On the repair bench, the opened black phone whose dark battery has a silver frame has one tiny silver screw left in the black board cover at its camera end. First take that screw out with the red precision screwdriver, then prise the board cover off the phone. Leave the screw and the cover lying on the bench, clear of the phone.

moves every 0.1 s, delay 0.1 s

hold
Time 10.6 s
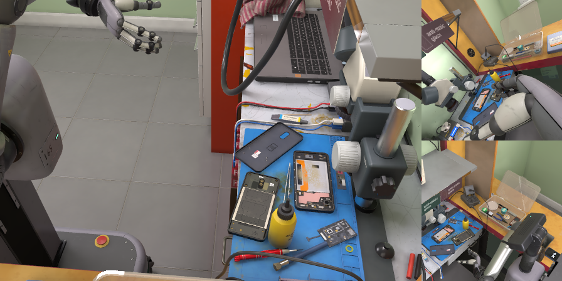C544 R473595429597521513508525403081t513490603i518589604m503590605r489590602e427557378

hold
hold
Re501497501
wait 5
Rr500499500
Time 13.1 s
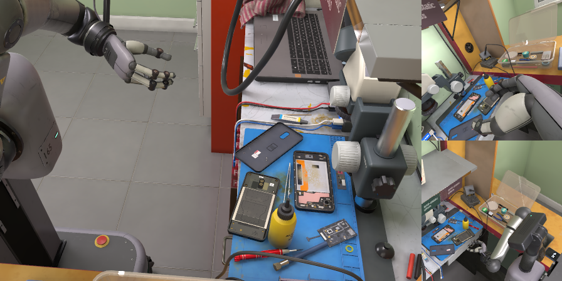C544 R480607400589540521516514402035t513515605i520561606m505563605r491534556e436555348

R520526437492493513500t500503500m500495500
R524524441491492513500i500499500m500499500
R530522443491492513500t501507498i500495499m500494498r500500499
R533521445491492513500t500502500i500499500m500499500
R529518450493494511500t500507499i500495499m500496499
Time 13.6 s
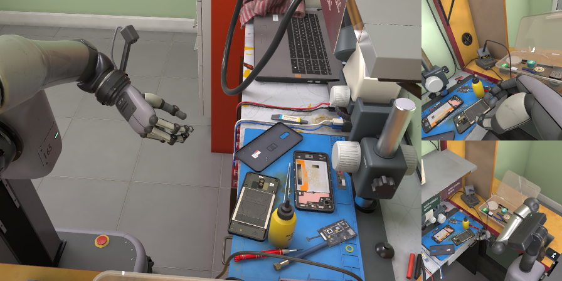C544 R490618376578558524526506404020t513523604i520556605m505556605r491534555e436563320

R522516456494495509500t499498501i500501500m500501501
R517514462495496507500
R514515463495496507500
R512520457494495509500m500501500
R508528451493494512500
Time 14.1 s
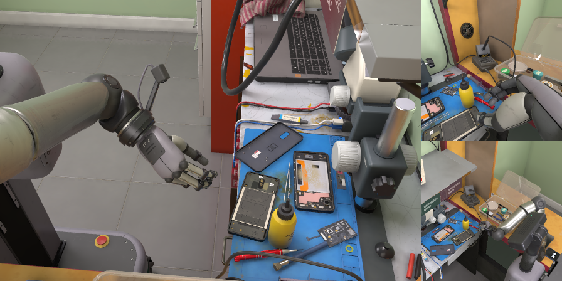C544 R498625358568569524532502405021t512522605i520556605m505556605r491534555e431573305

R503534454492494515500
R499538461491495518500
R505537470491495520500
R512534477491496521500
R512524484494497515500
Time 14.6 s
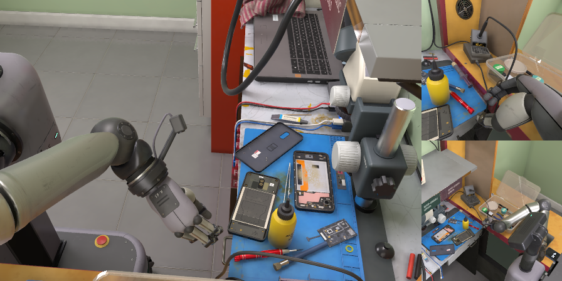C544 R500640341548585520539500408022t512522605i520556605m505556605r491534555e427582297

hold
hold
R500500500499500501500
hold
hold
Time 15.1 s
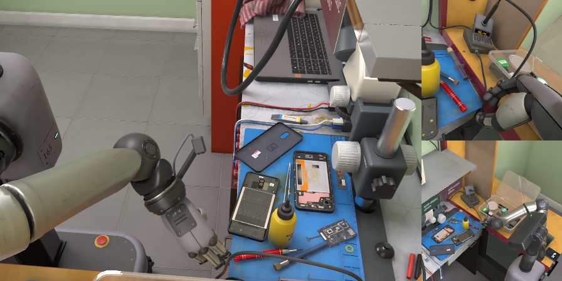C544 R502645338539591517541500409022t512522605i520556605m505556605r491534555e429582297

hold
R500499501
hold
R500498502
Re501503499
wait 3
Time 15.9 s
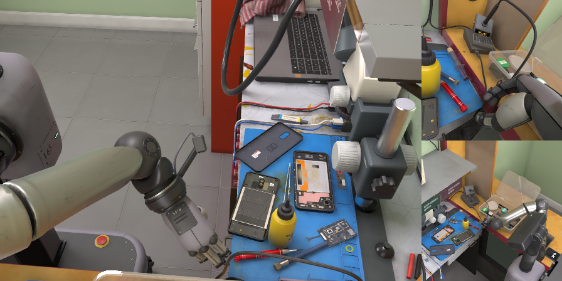C544 R502644338539591517541500409022t512522605i520556605m505556605r491534555e430582297

hold
R500500501
hold
Re502497500
R500500501e504494500
Re505491500
Re506489500
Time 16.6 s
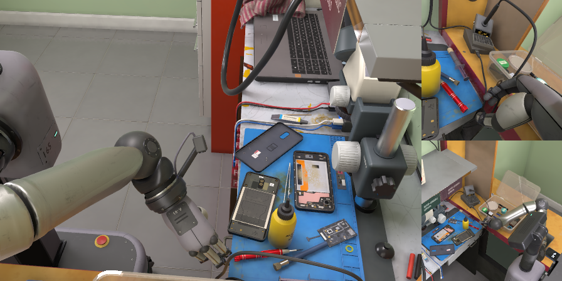C544 R502644338539591517541500409022t512522605i520556605m505556605r491534555e431581297

Re507487501
Re509485501
R500500501e510484501
Re511483502
Re511483502
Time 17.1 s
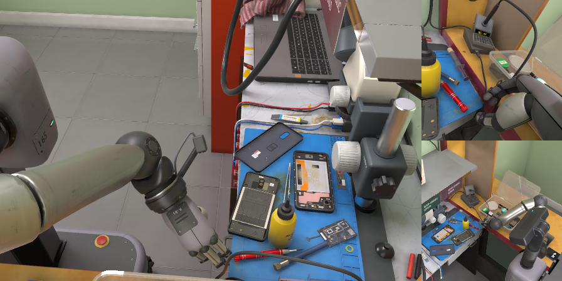C544 R502644338539591517541500409022t512522605i520556605m505556605r491534555e434575298

Re511483502
Re512483502
Re513483502
Re514482503
Re514482503
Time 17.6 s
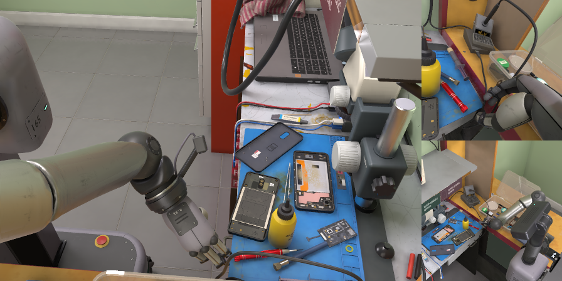C544 R502644338539591517541500409022t512522605i520556605m505556605r491534555e439568299

Re514483504
Re513484504
Re512486504
Re511487503
R499499501e511488503
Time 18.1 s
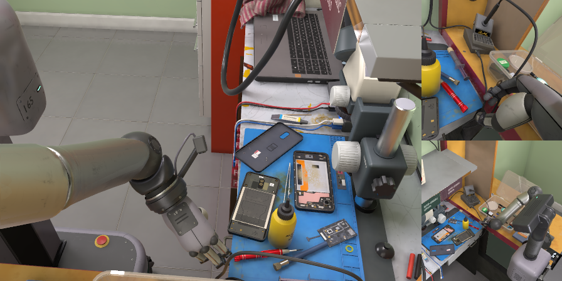C544 R502645338539591517541500409022t512522605i520556605m505556605r491534555e444562301

Re512488503
Re512488504
Re510490504
R499499501e507492503
Re505494502
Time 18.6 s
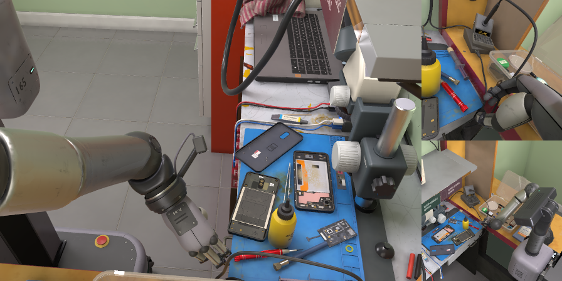C544 R502645338539591517541500409022t512522605i520556605m505556605r491534555e449557302

hold
hold
hold
hold
R507502501498504506500
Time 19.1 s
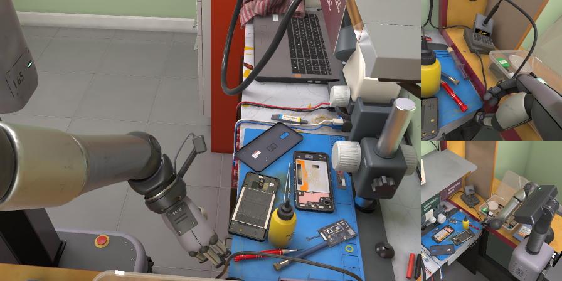C544 R502645338539591517541500409022t512522605i520556605m505556605r491534555e450556303

R515506503497508511500
R521509504496511515500
R523510506495512517500
R523511506495513518500
R523511506495513517500
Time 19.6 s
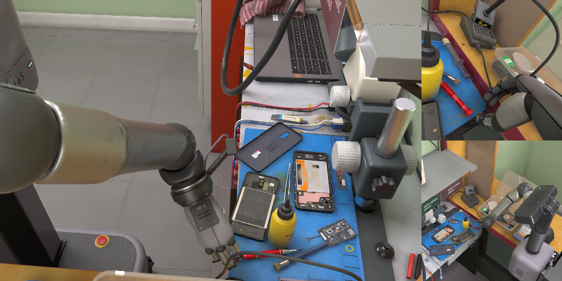C544 R509648339522597507528501404022t512522605i520556605m505556605r491534555e459557313

R521513506496512516500
R519515506496510514500
R514519504498507510500
R509521503
R504518502
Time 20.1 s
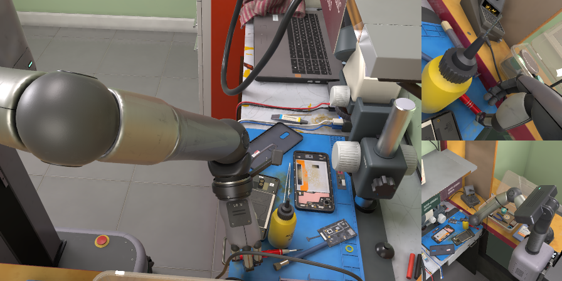C544 R516655340505600501515500401022t512522605i520556605m505556605r491534555e467564324

R501513501
R500507501
hold
hold
Rt501500500
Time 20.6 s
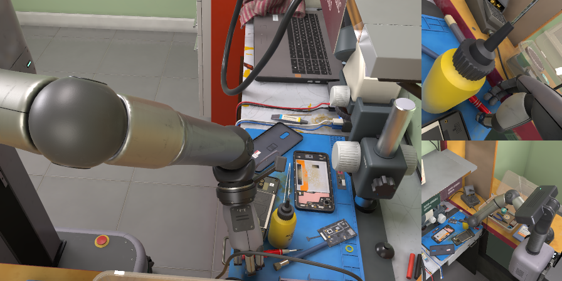C544 R516658340505600501514500401021t512522605i520556605m505557605r491534555e468566325

hold
Rt501499500m500500501
R500504501
R500501501
R500499501t501504500i500496500m500496501
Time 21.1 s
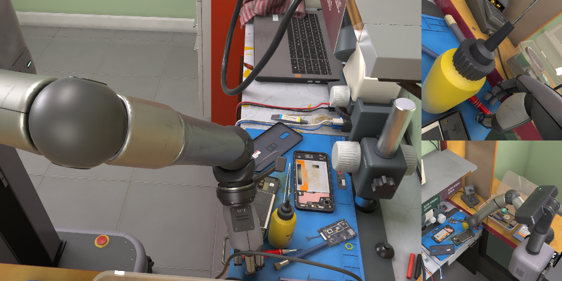C544 R516658340505600501515500401022t512522604i520556605m505556605r491534555e468566325

hold
Rt500505500i500496500m500495500
Rt500504500i500495500m500494500
Rt500504500m500494500
Rt500504500i500495500m500495500
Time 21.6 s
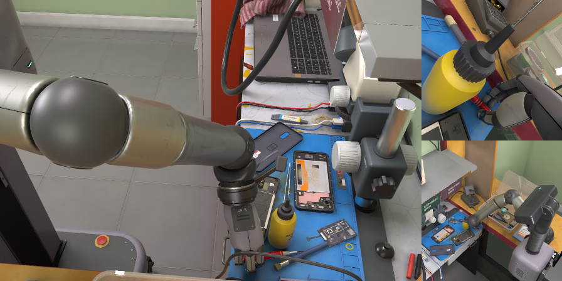C544 R517657340505600501515500401010t513528604i520550605m505551606r491534555e468566325

Rt500504500i500495500m500494499
Rt500499500i500500499m500494500
Rt500503499i500498499m500499499
Rt500509497i499497498m500498498r500500499
Rt500512497i499495499m500497498r500500497
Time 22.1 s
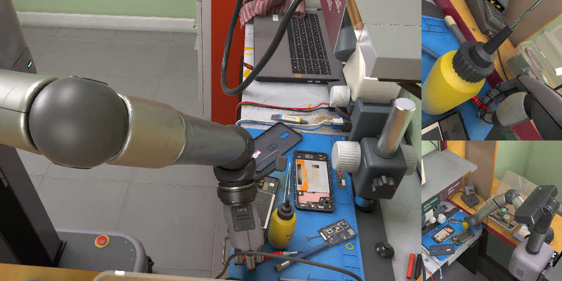C544 R517657340505600501515500401007t513528605i520548605m506548605r491534555e468566325

Rt500510497
hold
Rt501508497i499494498m499496498r500500498
Rr500500498
hold
Rr500500498
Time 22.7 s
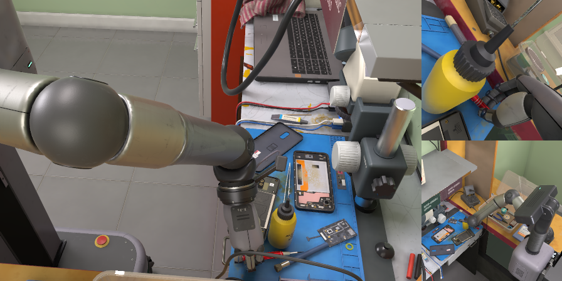C544 R517657340505600501515500401006t513529604i520548605m505548605r491534550e468566325

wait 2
R495500500r500501498
R491500499
R486500499
R484500498
R484500498r500501499
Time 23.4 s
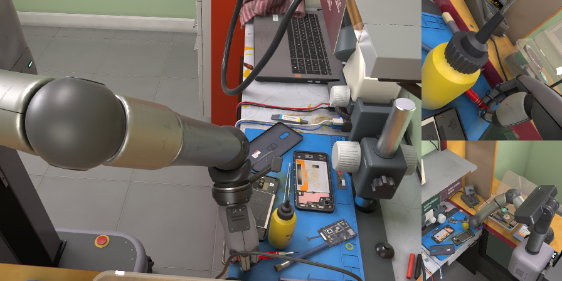C544 R513657340505600501515501401006t513529604i520548605m505548605r491535548e467565323

R484500498
R484500498
R484500499
R488500499
R492499500
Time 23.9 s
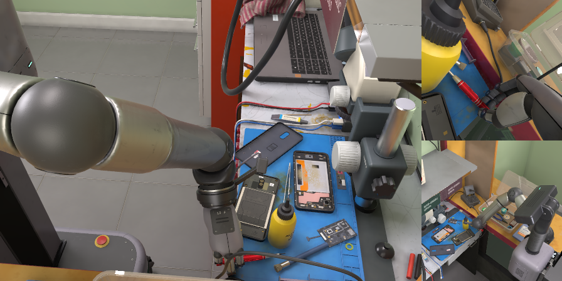C544 R507658339505600501515500401006t513529604i520548605m505548605r491536547e465563321

hold
hold
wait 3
Rt500505499i499497499m500498500
Rt500501500i500499500m500499500
Rt500499500i500501500m500501500
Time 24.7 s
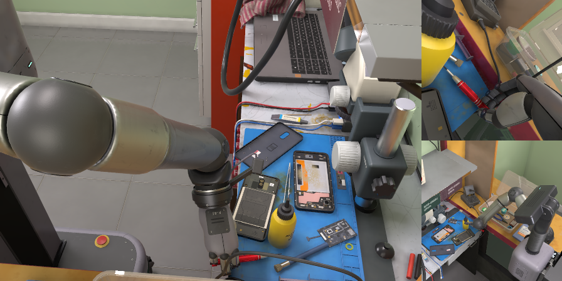C544 R507657339505600501515500401007t513529604i520548605m505548606r491536547e465563320

Rt500498500i500503500m500503500
R500500501t500497500i500504500m500504500
Rt500496500i500504500m500504500
Rt500498500i500504500m500503500r500499502
Ri500504500r500499503
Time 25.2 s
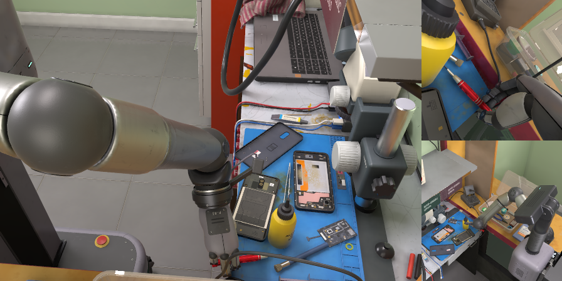C544 R507658339505600501515500401015t513525605i520552605m505553605r491535547e465563320

hold
Ri500501500
hold
hold
R498500501496500499500
R497500502492500499500
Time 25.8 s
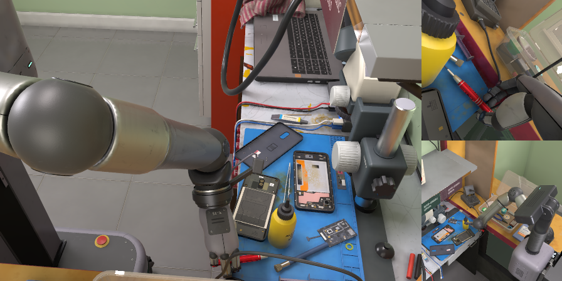C544 R507658339505600500515500401017t513525605i520555605m505554606r491535550e465563321

R496501503489501499500r500500502
R497501504488501498500
Rm500501500r500499503
R499500502495500499500r500499503
hold
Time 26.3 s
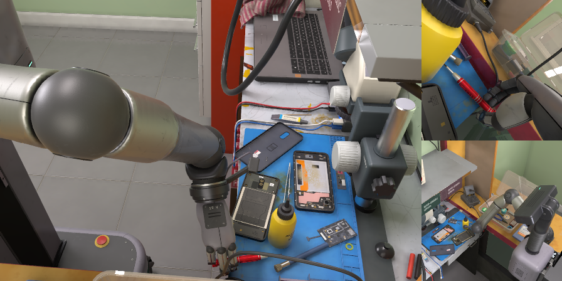C544 R506658339507599488514487402017t513525605i520555605m505555606r491534553e468564326

Rr500500502
Rt500499500
Rr500500501
Rt500505500i500495500m500494500r500500501
R499499501
Ri500494500m500494500
Rt500505500i500493500m500494500
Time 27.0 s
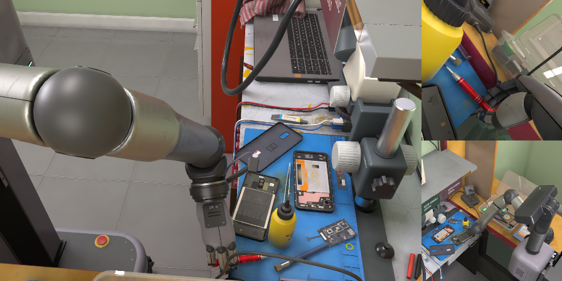C544 R506658339507599487514486402010t513528605i520552606m505550606r491534555e468564327

Rt499500500i500493500m500498500
Rt499501499m500498499
Rt500508497i498495497m500496497r500500499
Rt501515495i498494496m500493496r500500498
Rt502518494i498492496m499492496r500500497
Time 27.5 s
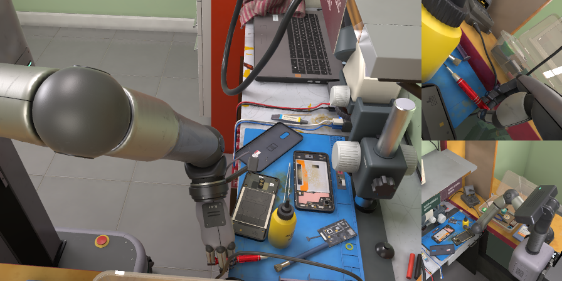C544 R506658339507599487514486402007t513528604i520548606m505547605r491534555e468564327

hold
Rr500500498
Rr500500498
Ri498491497r500500498
hold
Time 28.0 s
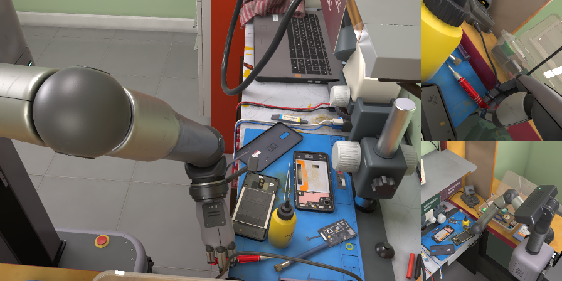C544 R506658339507599487514486402006t513530604i521548606m505547605r491534551e468564327

Rr500501498
hold
R499499501
R496494501r500501498
R491488500500499500500
R479479498500495500500
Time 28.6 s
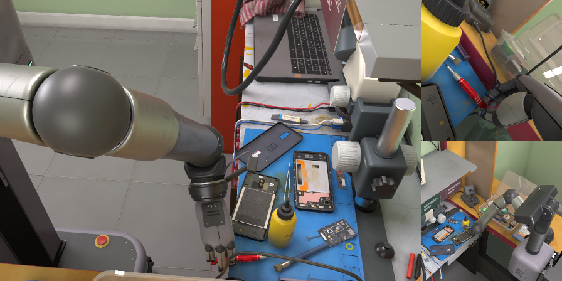C544 R505657339507599487514486402006t513529604i521548606m505547605r491535548e468563326

R468474497499491499500e485476480
R470475500496486497500
R479480505494482494500
R490484509492480493500
R495486511491479492500
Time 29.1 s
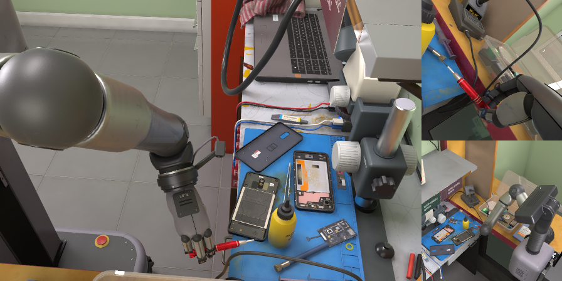C544 R496648339515598484532480407006t513529604i521548606m505547605r491535547e464555322

R497487511491479492500
R497488511491478492500
R497487511491478491500
R497487511491478491500
R497487510491479491500
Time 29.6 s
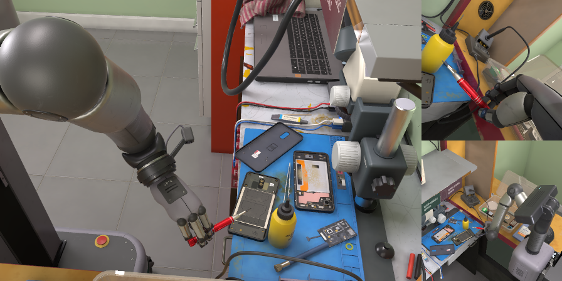C544 R495643343532592479554464424006t513529604i521548606m505547605r491535547e465551328

R498488510491479491500
R498488510491479491500
R497488510491478491500
R497488510491478492500e503496512
R498488510491478492500e502496513
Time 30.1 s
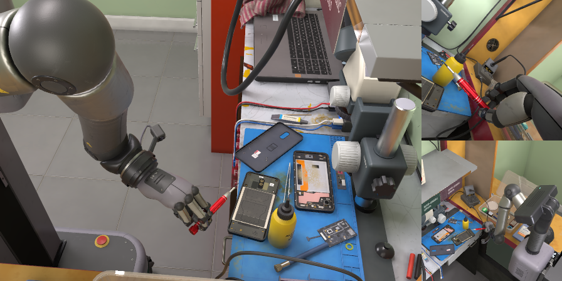C544 R495638347549585480568448448006t513529604i521548606m505547605r491535547e466548334

R499488510491479491500
R499489510491479491500
R500489510491479491500
R502490510491478491500
R503491510491479492500
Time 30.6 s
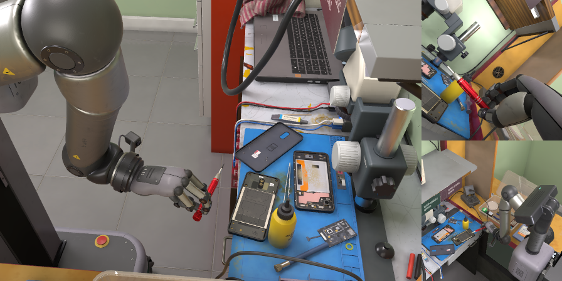C544 R496633351564576487572435477006t513529604i521548606m505547605r491535547e467547340

R505492509489480492500
R506493510486482492500
R507494510484484491500
R509495511482486491500
R510496511481488490500
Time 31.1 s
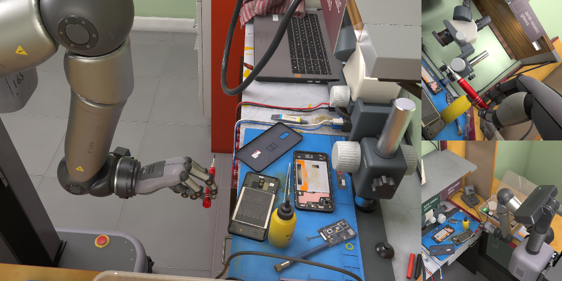C544 R499630355575566491566426508006t513529604i521548606m505547605r491535547e469548350

R512496512481488490500r500501499
R513497512481488490500m500493498
R514498512480488491500e502509514
R514498511480488490500e503507502
R514499510480487491500e503505493
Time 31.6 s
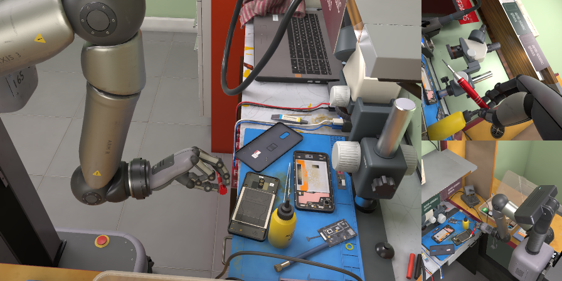C544 R504629359585552489552424539006t513529604i521548606m505548606r491536546e470552358

R515499510481487491500e502505490
R515499510481487491500e501504489
R515499511481488490500e501504494
R515499510480488490500e501503495
R515498510480488490500e501501493
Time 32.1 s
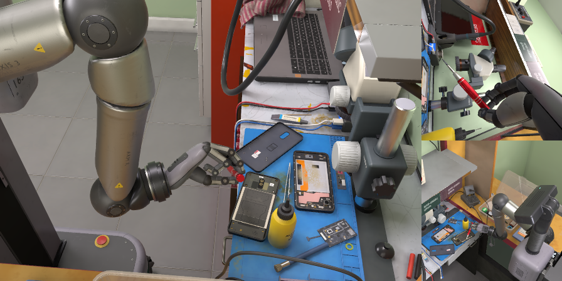C544 R511628363593537492533433566006t513529604i521548606m505548606r491536546e471554355

R515499510480487491500e500500493
R515499510481487491500e500500494
R515499510481487491500t503517494m500492496e500499497
R515498510481488490500e500499503
R515498510480488490500e500499501
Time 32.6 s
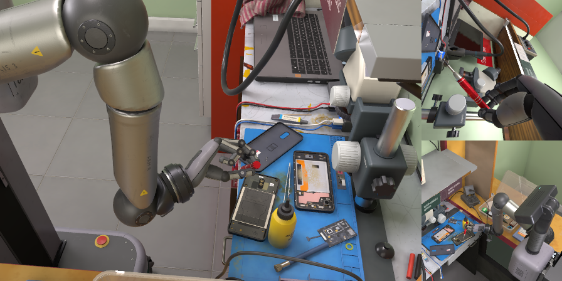C544 R517628367597523501511451586005t513529604i521548606m506547606r491536546e471554353

R515498511480488491500e499498503
R516498510480487491500
R516498510481487491500e499498506
R516498510481487491500e499497503
R515498510481488491500e499497505
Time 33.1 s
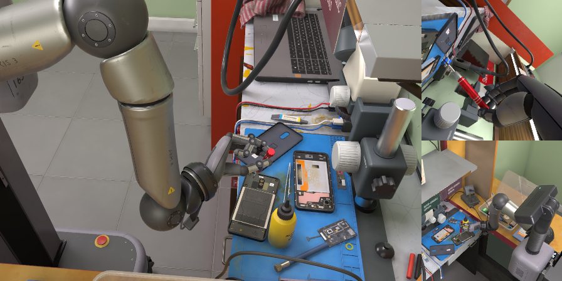C544 R524627372598512513490476596005t513529605i521548606m506547606r491536546e471553355

R515499509480488490500e500500509
R513500508482489491500e500501507
R510505507487492494500e501503500
R506509504e502506494
R502508502497498499500e502506494
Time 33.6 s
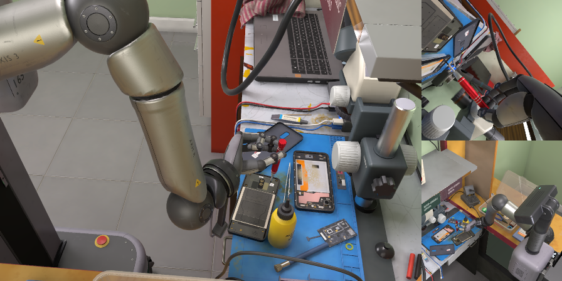C544 R529628375597506525475499597005t513529605i521548606m506547606r491536546e471554356

hold
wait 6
R499499500
hold
hold
R497500505498513496500
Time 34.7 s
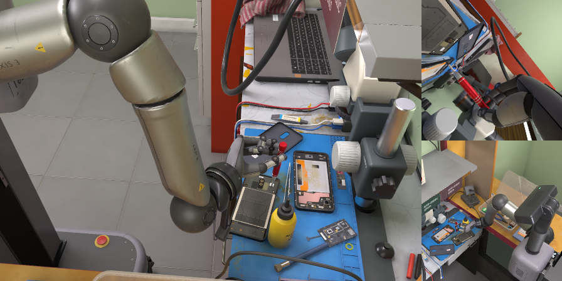C544 R529629375597506525475500597005t513529605i521548606m506547606r491536546e471555355

R495501509495526494500
R494502512495537495500
R496502511496541497500
R498503509498543499500e500501507
R501503507499543500500e502506502
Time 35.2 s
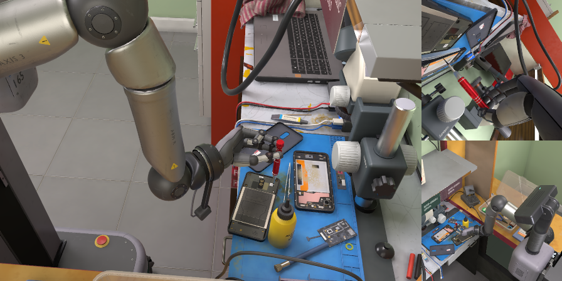C544 R528630377598500480520504598005t513529605i521548606m506547606r491536546e470553360

R502503506500543501500e504513502
R503503506500543501500
R503503506500544501500
R504503506500544501500
R504503506500544501500
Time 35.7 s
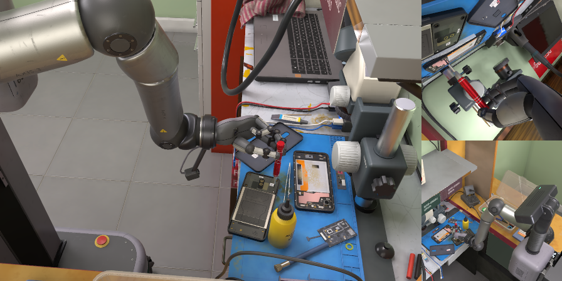C544 R529631378569500428572504569005t513530605i521548606m506547606r491536546e472560364

R505503505500543501500
R505503504500543501500
R505503503500543501500
R505502503501539500500
R505501503501535500500e489552525
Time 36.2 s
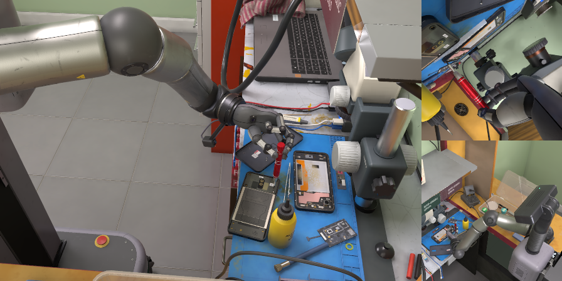C544 R530632379517500401598505517005t513530605i521548606m506547606r491536546e470576375

R504500502501529500500e487555521
R502500498500520500500e489543514
hold
hold
hold
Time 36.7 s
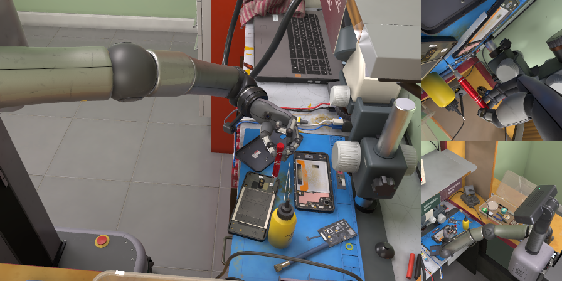C544 R531633379490501401599506490005t513530605i521548606m506547606r491536546e467590380

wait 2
R499500499500500499500
R499502499
R499502499
hold
R499501500
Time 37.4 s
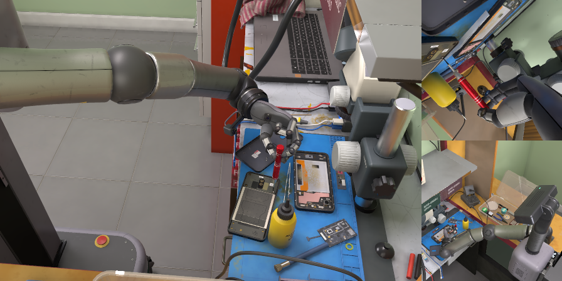C544 R531633378490501401599505490005t513530605i521548606m506547606r491536546e466591380

R499502500
hold
hold
hold
R499497500
R499495500i498492497m499492495
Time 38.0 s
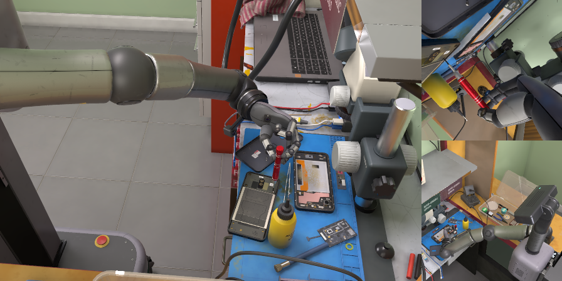C544 R530634378490501401599505490005t513530605i521548606m506547606r491536546e466591380

hold
R499498500
R499499500
hold
hold
R499499500502500499500
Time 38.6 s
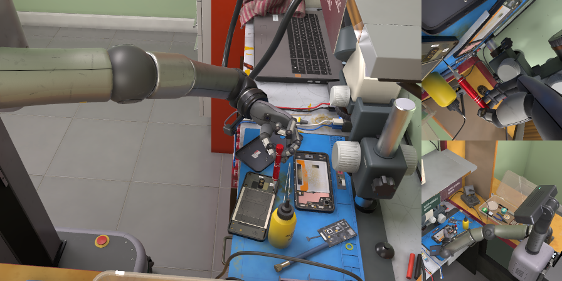C544 R530633378490501401599505490005t514529605i521548606m506547605r491536546e467591380

R500499500503501499500
R500500500
hold
R499501500
R499501500
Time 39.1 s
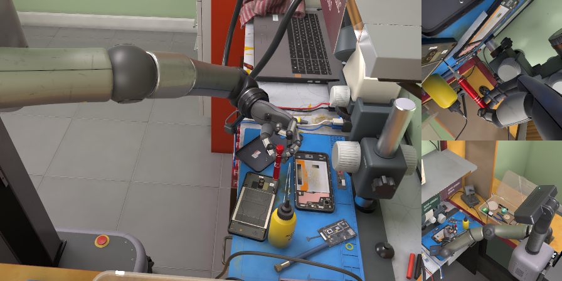C544 R530634378489503401599504489005t514529605i521548606m506547605r491536546e467590379

R499501500
hold
hold
R499502500
R499504500500499500500
R499504500500497500500e502500493
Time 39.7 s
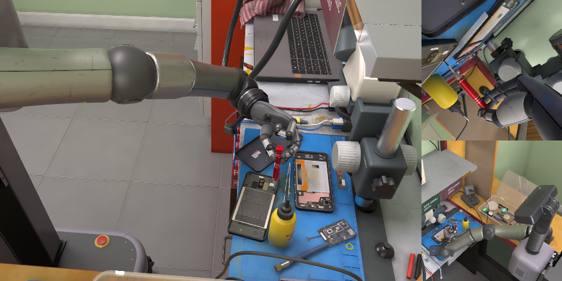C544 R530634378489503401599504489005t513529605i521548606m506547605r491536546e467591380

R498504500501494500500
R498503500501491500500
R498503500501488500500t504517493i498493497m499493497
R497503500500486501500
R497503500500484501500
